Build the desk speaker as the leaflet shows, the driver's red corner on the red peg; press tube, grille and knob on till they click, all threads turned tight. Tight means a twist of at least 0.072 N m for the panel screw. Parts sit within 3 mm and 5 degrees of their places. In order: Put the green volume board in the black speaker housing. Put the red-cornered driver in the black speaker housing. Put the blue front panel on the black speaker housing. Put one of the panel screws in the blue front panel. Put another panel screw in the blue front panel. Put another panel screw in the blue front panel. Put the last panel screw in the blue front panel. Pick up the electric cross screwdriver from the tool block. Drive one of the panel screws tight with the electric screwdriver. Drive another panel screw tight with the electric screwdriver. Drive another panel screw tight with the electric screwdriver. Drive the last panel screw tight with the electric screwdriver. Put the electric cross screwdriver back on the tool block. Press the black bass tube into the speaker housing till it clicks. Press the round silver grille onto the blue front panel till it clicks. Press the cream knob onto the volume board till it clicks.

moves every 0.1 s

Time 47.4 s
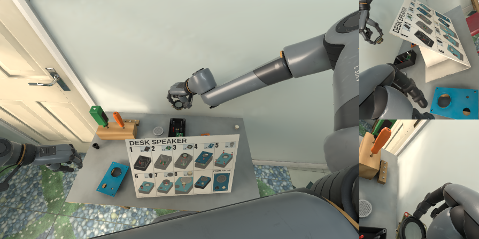C554 R498636371506599512416498555031t516512623i526576625m506544566r487542558e581535318 L402641301501600500410501457000t524468624i525440625m506465577r488467567e377573207 E489554

R491531500500481500500e490523507
R497533500500482500500e490523506
R500536500500482501500
R501539500500483501500
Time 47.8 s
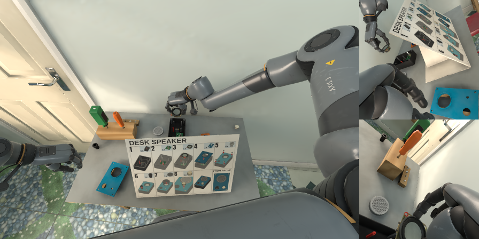C554 R496651371502599513405498530031t517512624i526576625m506544566r487542558e576545321 L402640301501600500410501457000t524468624i525440625m506465577r488467567e377573207 E489554

R501541500500488501500
R501541500500494500500
R500534499
R500525499
